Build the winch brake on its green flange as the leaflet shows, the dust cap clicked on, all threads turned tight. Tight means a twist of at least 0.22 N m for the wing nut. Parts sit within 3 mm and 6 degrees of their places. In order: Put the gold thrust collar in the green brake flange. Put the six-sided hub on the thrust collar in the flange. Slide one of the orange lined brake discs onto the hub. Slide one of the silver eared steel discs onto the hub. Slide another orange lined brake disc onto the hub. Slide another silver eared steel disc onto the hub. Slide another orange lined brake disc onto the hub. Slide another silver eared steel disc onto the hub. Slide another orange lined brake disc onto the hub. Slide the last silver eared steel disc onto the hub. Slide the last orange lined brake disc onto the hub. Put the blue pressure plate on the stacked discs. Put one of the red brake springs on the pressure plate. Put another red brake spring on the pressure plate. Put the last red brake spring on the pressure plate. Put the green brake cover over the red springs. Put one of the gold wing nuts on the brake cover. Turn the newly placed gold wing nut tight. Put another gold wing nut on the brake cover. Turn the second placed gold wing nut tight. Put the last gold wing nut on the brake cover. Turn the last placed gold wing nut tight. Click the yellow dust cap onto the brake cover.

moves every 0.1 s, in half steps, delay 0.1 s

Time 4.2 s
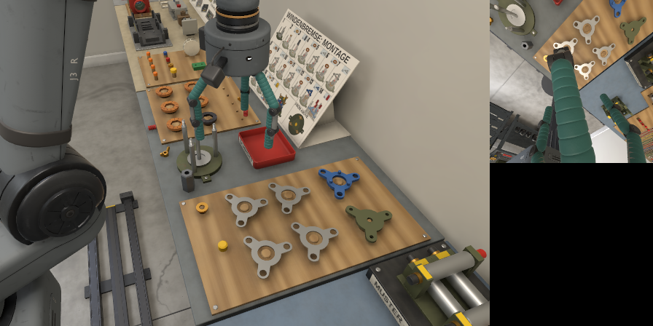C544 R499599375500600500595500533128e460506334

hold
B501500498
B503500493
B505500486
B508500479
B512500472
B515501466
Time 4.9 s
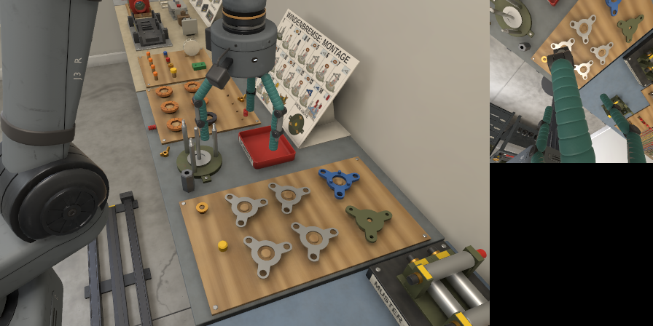C544 R502599374500600500596500529128e462506334

B518501460
B521501453
B524503447
B526505442
B529506438
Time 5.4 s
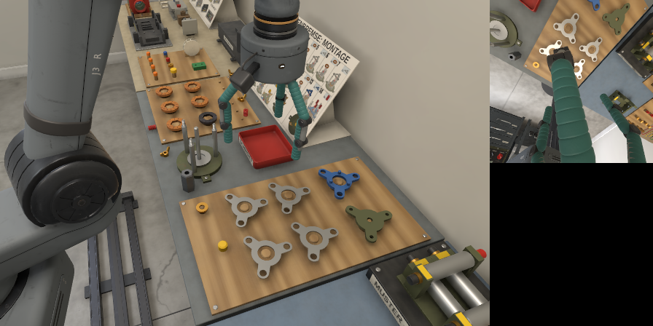C544 R514599369500600500599500513128e467506337

B532508433
B535510429
B537513425
B538517422
B539519420
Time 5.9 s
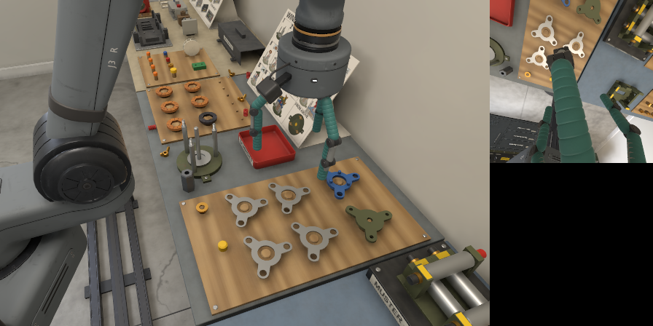C544 R526599359500600500599500487128e473506339

B539522418
B539525415
B538528415
B535531416
B533532416
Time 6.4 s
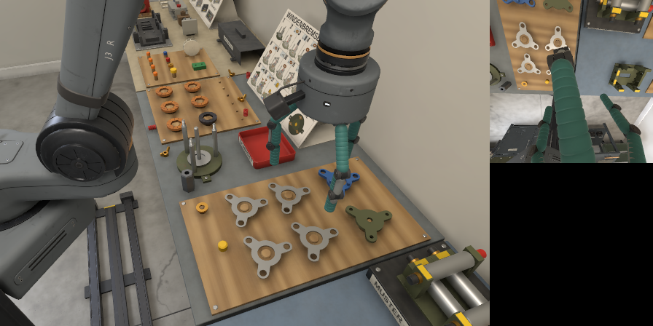C544 R530599343500600500590500457128e474506341

B531534417
B528535418
B525535420
B521535422
B518534425
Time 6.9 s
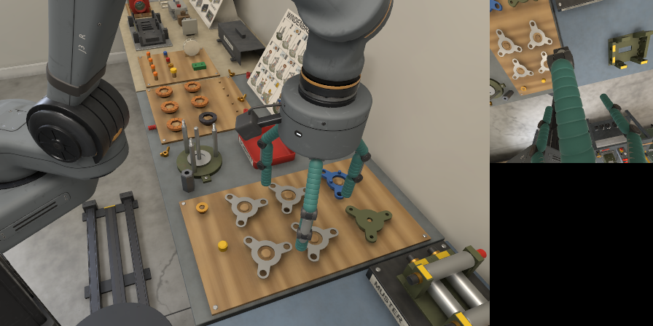C544 R521599326500600500573500432128e467506341

B515532430
B512531433
B509529438
B507526444
B506522449
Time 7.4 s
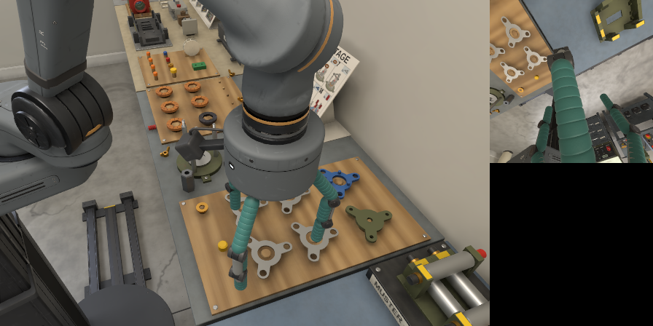C544 R505599312500600500553500415128e456506340

B504519454
B502517460
B501514467
B501511474
B501508481
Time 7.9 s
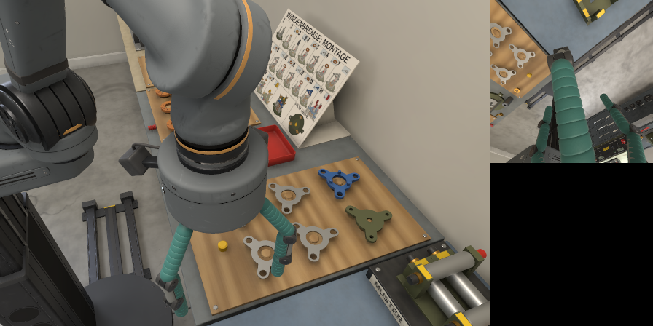C544 R491599303500600500538500408128e448506339

B500505487
hold
hold
hold
hold
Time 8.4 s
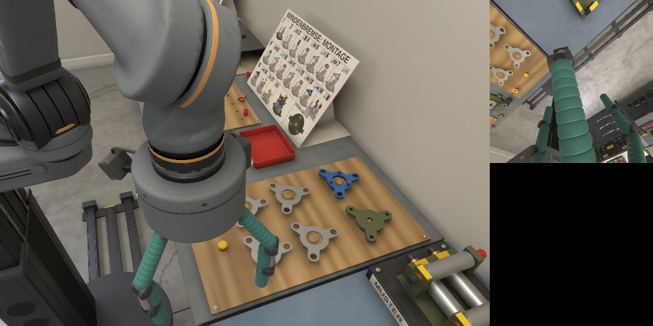C544 R487599300500600500534500406128e445506338

hold
hold
hold
hold
R499498523500494500460
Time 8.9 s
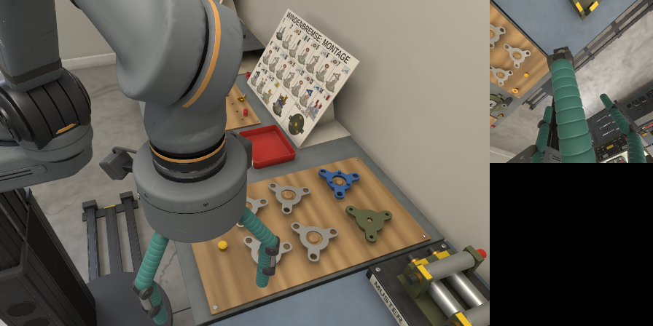C544 R487599300500600500534500406128e446506338

R495496549500488500460
R493492575500484500460
R493490592500484500460
R492492600500486500460
R491492604501486503460
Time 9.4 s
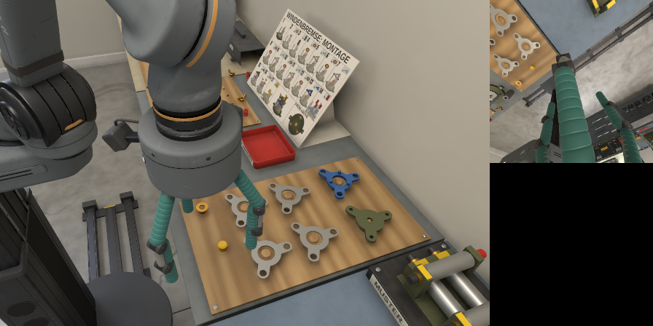C544 R486598315501600499544499410107e441502348

R490492606501486503460
R490490606502484501460
R490490606502484501466
R491490604502486501500
R493492603501486503500
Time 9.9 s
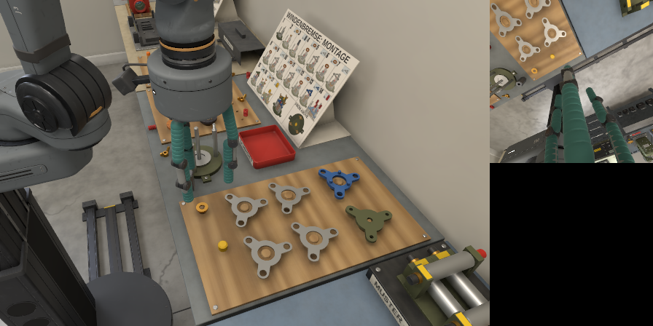C544 R484595344501600499556499417062e431500364

R493492605501486503500
R493492605502484501500
R489490603504484501500
R491490604504486501500
R491492604502486501500
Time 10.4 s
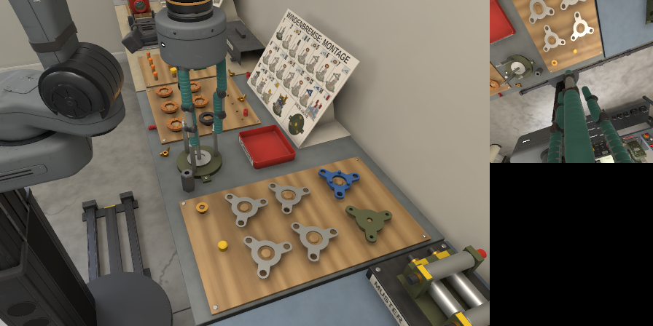C544 R481593372500600499567499426046e425501373

R493492605502484501500
R493490605502484501500
R492490602502486501500
R492492602502486501500
R493492605502484501500
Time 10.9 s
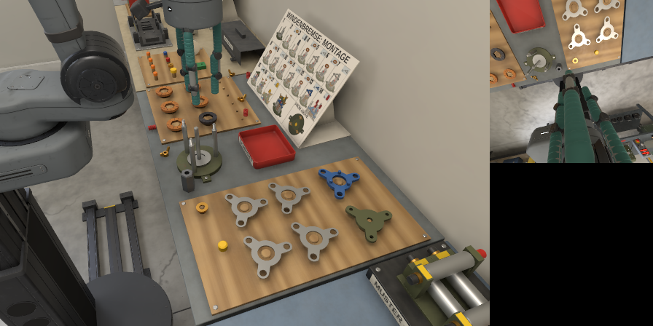C544 R479590400500600499577499436046e425501381

R493490605502484501500
R493490598502486501500
R492492587502486501500
R494494567502484501500
R498496547502486501500
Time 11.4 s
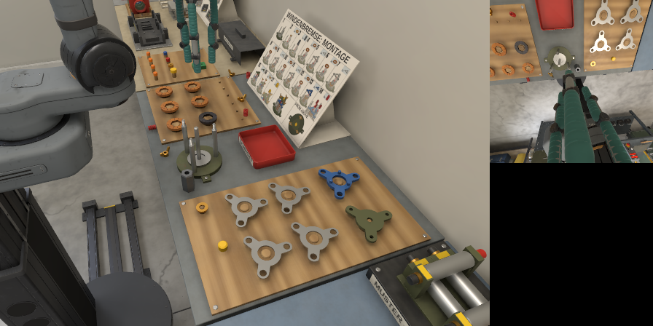C544 R477588427500600499585500447046e432501392

R499498525503492499500
hold
hold
hold
hold
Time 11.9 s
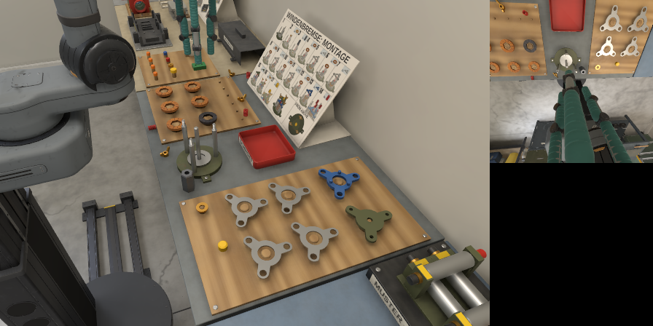C544 R476587434500600500588500453046e433500395

hold
R500504500
R500516500e502516501
R500534500e502534501
R500548500e502544501
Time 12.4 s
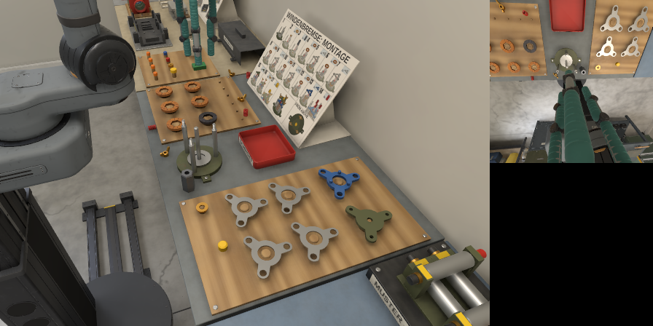C544 R476589434500600500588500453046e433502395

R500552500e501544503
R500546500e501542503
R500542500e502542501
R500538500e500542500
R500528500e499542497
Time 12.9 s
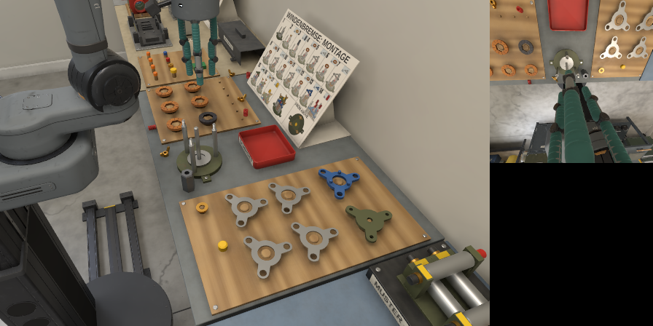C544 R476602434500600500588500453046e433513396

R500512500e499526497
hold
hold
R500502500
hold
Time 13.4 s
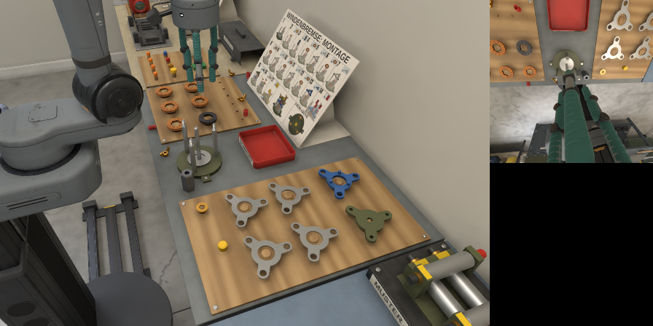C544 R476605434500600500588500453046e433519395

R501504496500502500500
R499524477500514500500
R500544454500528500500
R500558439500534500500
R501564435500534500500
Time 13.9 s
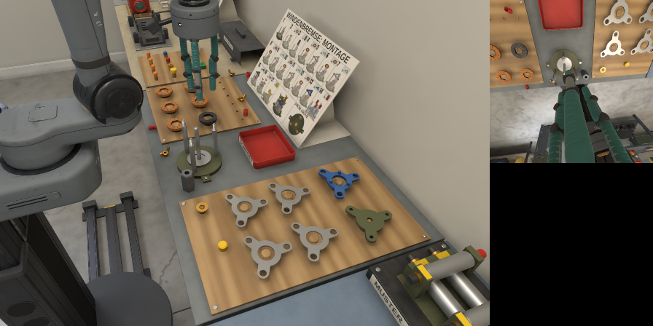C544 R476610429500600500583500444046e432519394

R501564435500534500500
R500562437500534500500
R498546451500526500500
R499530468500516500500
R499522477498512499500
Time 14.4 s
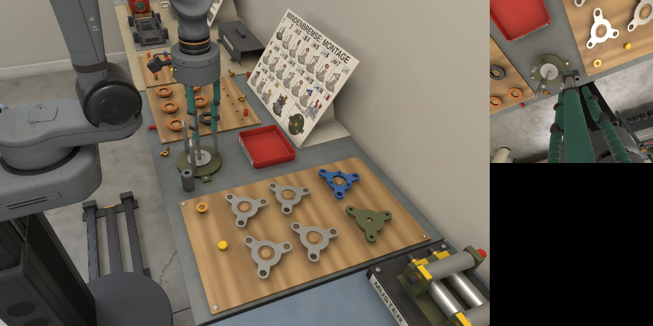C544 R476626413499600500562501422046e433519391

R500522479498512499500
R503524478500512500500e519500481
R502526473500512500500e533500456
R500532465500516500500e541502448
R500538460501520498500e541504454
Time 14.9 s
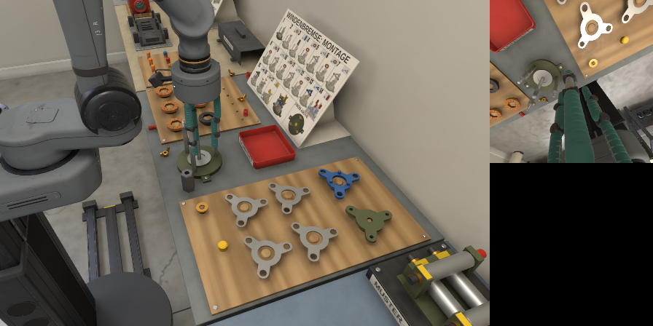C544 R477633406499600500553500415046e439519386

R498544458501522498500e538508464
R497554449502528501500e543514469
R499560443502532501500e546522474
R500558446500534500500e541524481
R501548456500534500500e533524483
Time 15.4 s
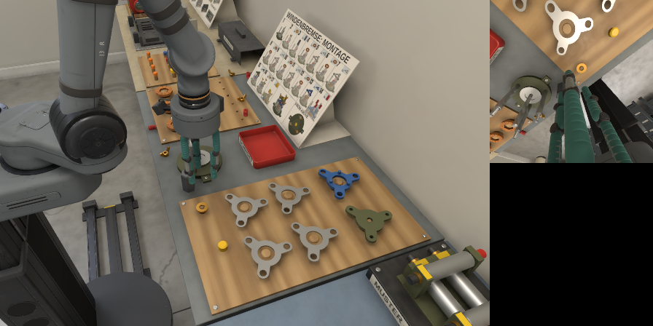C544 R476647393500600500531500405046e451522378

R501534469501534498500e521520486
R500522479501532498500e510514488
R499510491500518500500e504506495
R501502498500506500500e501502498
Re500498500
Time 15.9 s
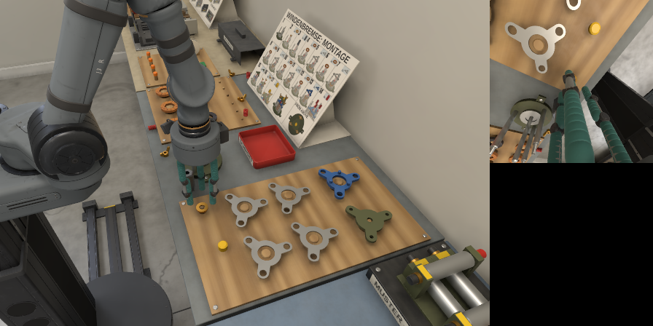C544 R476655386500600500504500400046e456527375

hold
R500504500
R498518499
R498532499e519524508
R498538499e519528508
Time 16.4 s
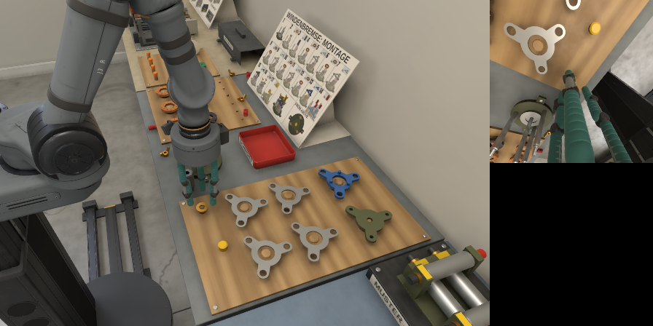C544 R476657386500600500504500400046e458528375

R498536499e515528507
R499526502e511524505
R499516502e507514504
Re502506501
hold
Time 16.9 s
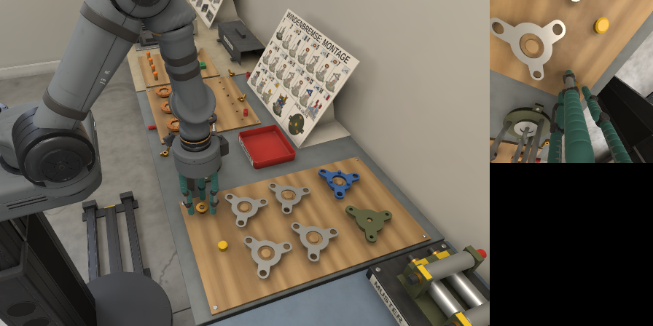C544 R476665386500600500504500400046e462534378

hold
R500500500500500500474
hold
hold
hold
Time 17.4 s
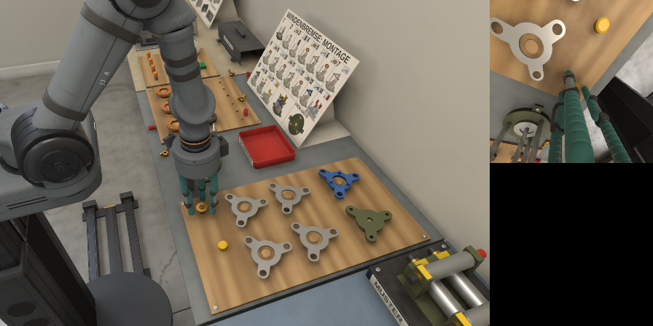C544 R476665386500600500504500400041e462534377

hold
hold
hold
hold
R500500500500500500490
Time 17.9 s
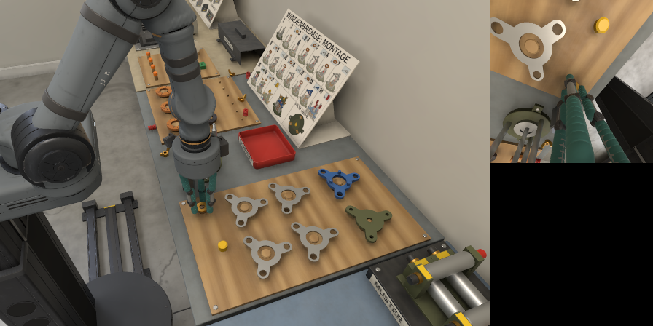C544 R476665386500600500504500400027e462534377

hold
hold
hold
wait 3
R500482500
R499464502e463476478
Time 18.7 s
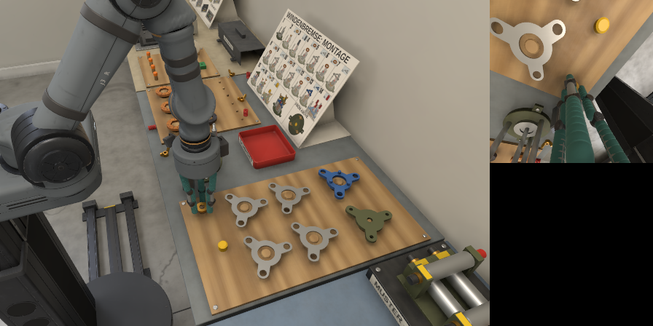C544 R476665386500600500504500400027e462534377

R498446506e445474468
R495434515e443470474
R496426534
R496424555
R493430569
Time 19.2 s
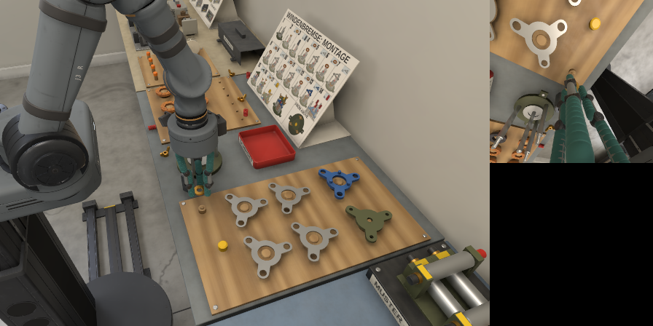C544 R476650389501600500504500400027e449526371

R491438577
R491448583
R491456591
R491464598
R489474597
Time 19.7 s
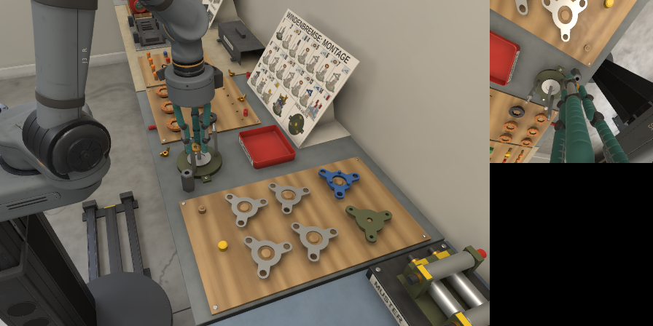C544 R473634410500600500504500400027e443522376

R489494589
R492512575
R495524549
R499528525
R500524508
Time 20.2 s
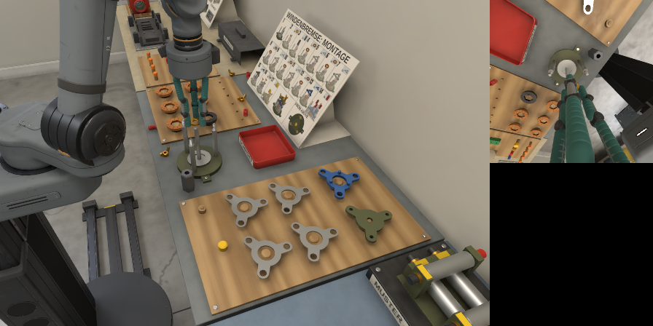C544 R471633432500600499504499400027e447525391

R499516502
R500508500
hold
hold
hold
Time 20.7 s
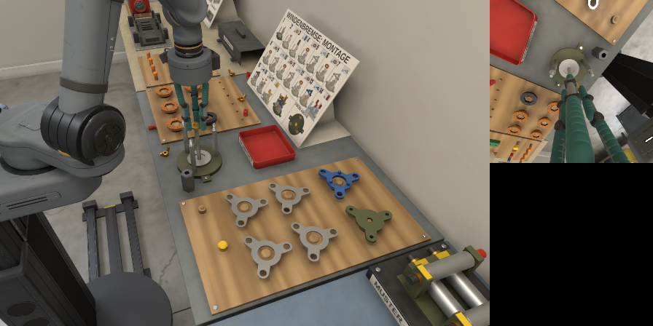C544 R471637433500600500504500400027e448526393

R500502500
R500504500
R500506500
R500508500
R498508499
R498508499
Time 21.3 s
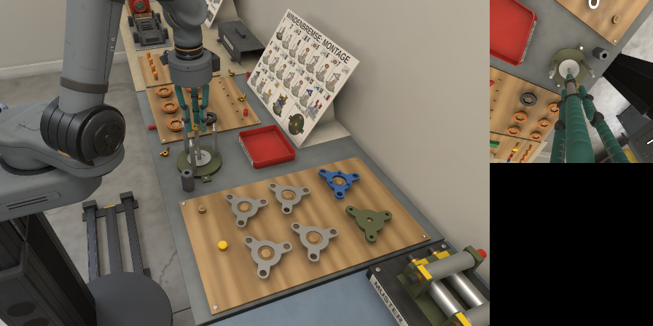C544 R471639433500600500504500400027e448526394

R500506500
hold
hold
hold
R500516500
R500532500
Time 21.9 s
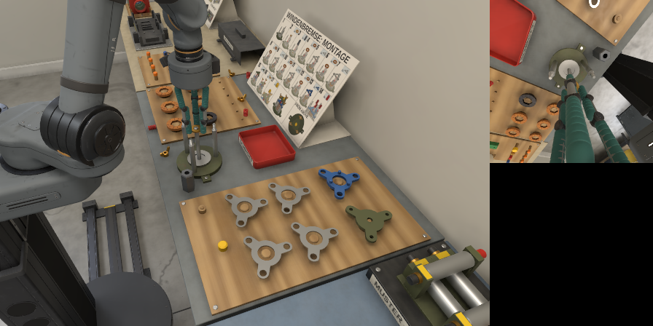C544 R471640433500600500504500400027e448527394

R500548500
R500560500e516530524
R500566500
R500566500
R500556500
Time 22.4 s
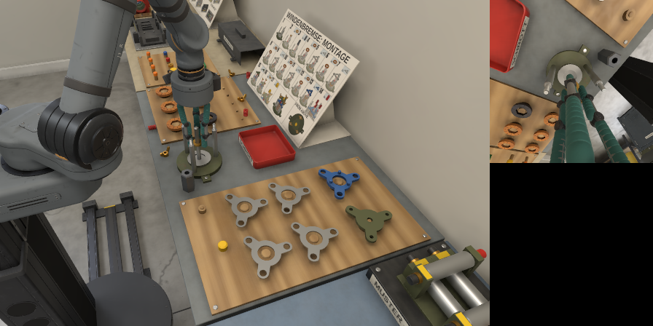C544 R471653433500600500504500400027e452533401

R500546500
R500530500
R500516500500500500512
hold
hold
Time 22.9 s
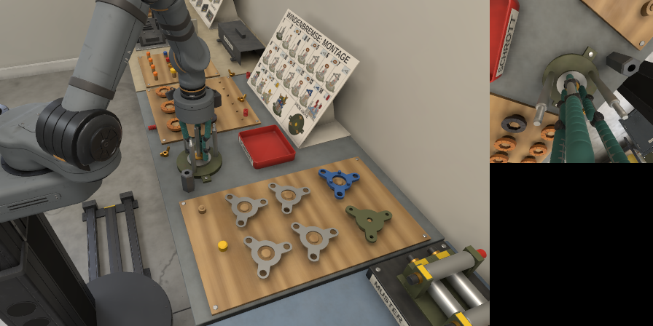C544 R471664433500600500504500400028e455539407

R500500500
R501496498
R501474498
R500448500
R499422502
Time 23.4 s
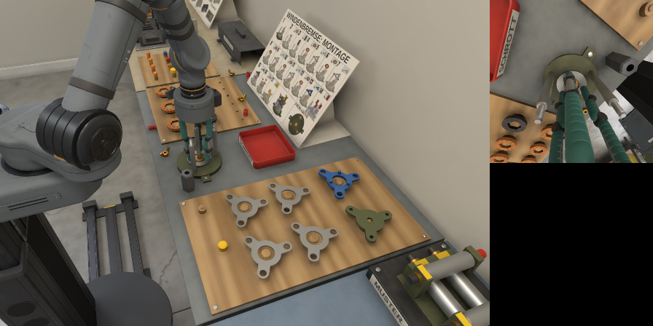C544 R471662433500600500504500400039e455538405

R500406500500500500500
R500400500
R499404497500498500511
R497416489500490500500
R494434471497484501500
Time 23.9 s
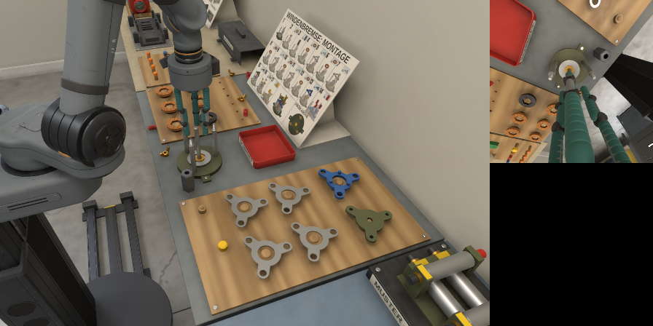C544 R471638433500600501504501400039e447526392

R488458444497478501500
R482480421499476502500
R480496410500474500500
R480510414498474499500
R486540437497474501500
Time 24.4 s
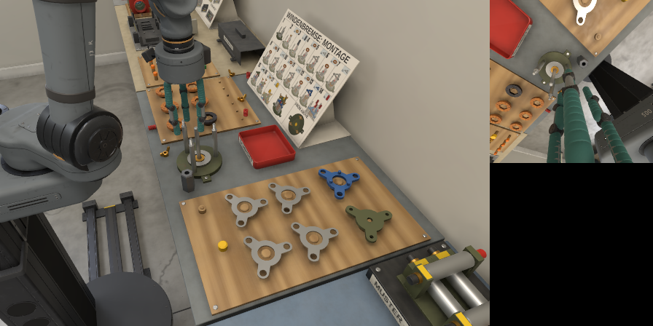C544 R467627417500600501524501403050e439521375

R493568462497476501500
R497576482497478501500
R499564496500482500500
R498546499500488500500
R498530499500492500500
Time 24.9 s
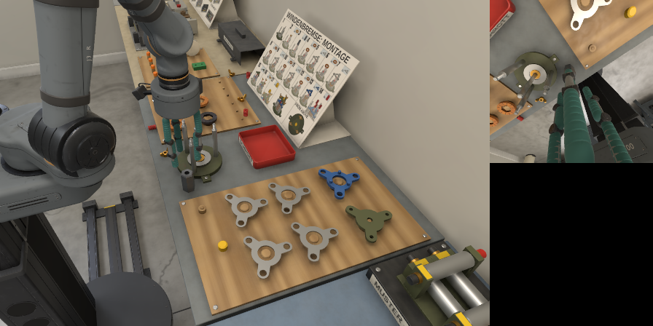C544 R465643407500600500545500411050e442523378

R500516500
hold
hold
hold
R502522501
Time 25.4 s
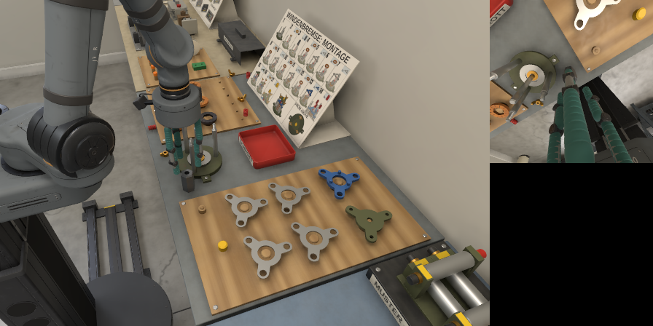C544 R465647407500600500548500412050e445524381

R502544501
R502552501
R502548501
R501536498
R500522500
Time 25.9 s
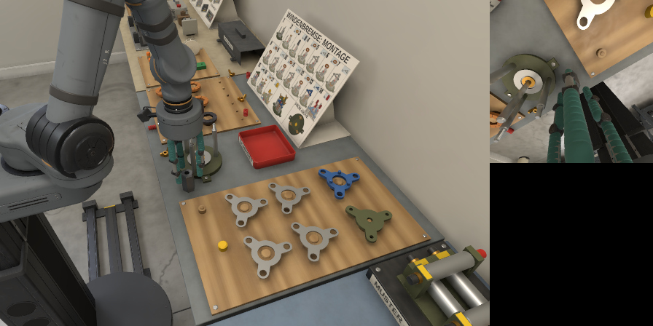C544 R465657407499600500548500412050e451529388

R500510500
hold
hold
R500498500500498500470
hold
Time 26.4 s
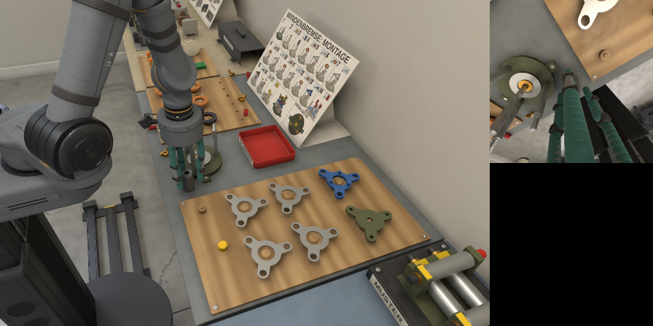C544 R465661407500600500548500412050e452531390

Re481508481
hold
hold
hold
hold
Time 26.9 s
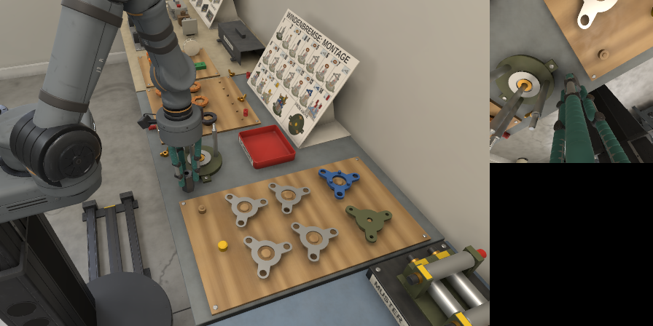C544 R465660406500600500548500413030e450533388

hold
hold
hold
R500484500
R500464500
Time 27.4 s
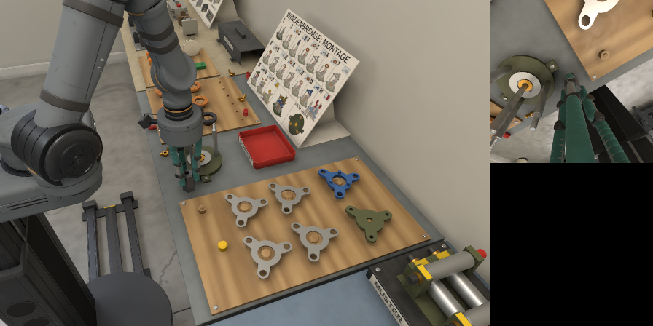C544 R465660407500600500548500413029e450533388

R500446500500504500500
R500432500500506500500
R499420502500506500500
R499412502500506500500
R499408502500508500500
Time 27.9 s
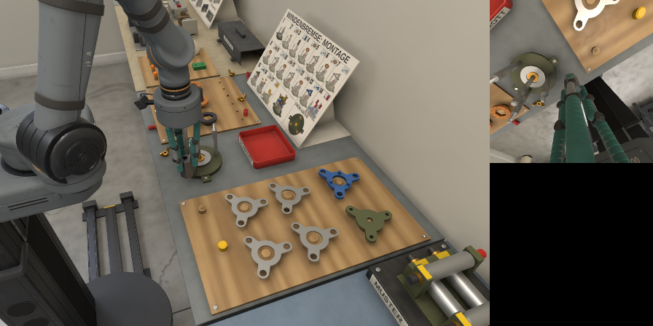C544 R465645407500600500546500411029e443525378

R501410509500508500500
R506420529500508500500
R509436551500508500500
R515460574498508499500
R518486585498506499500
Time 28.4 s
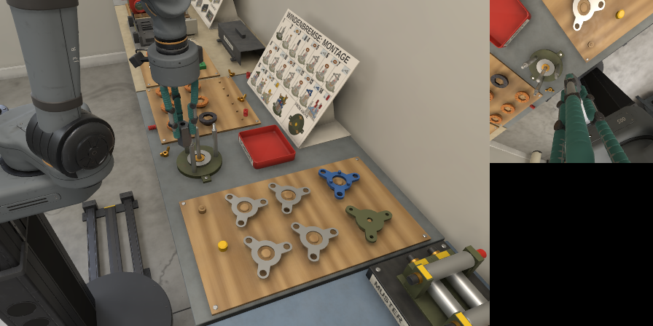C544 R466623413500600501539501408029e436520370

R518502585500506500500
R515510574502506501500
R509518547
R504524522503504499500
R502520507
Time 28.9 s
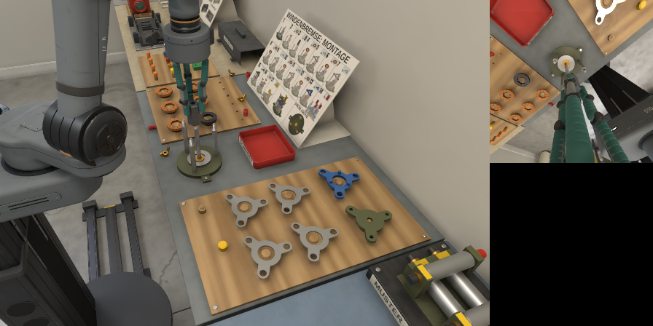C544 R470623432499600499534500406029e444523387

R500514500
hold
hold
hold
R502500501
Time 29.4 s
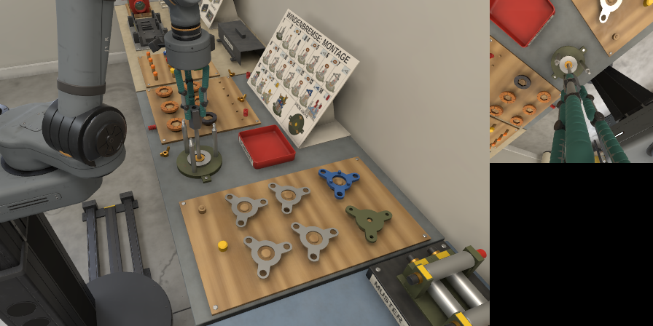C544 R470627433500600500533500406029e445524388

R503502499
R503504499500502500500
R501506498
R500510500
R500512500
